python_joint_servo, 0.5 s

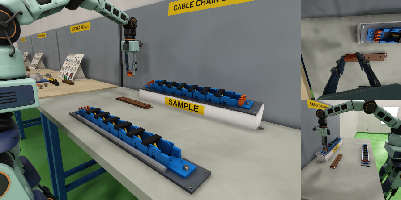R joints -27 58 -27 52 24 74 -7, 669 181 173, 1 0 -100, 22 -98 0, 43. Torso joints 425. Base. Camera -13 -666 282, 69 67 -26, 70 -71 2
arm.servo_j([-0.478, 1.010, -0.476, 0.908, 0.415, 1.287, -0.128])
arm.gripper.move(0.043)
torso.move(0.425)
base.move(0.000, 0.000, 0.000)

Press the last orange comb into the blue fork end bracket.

arm.servo_j([-0.486, 0.787, -0.586, 1.413, 0.457, 1.072, -0.088])
arm.gripper.move(0.034)
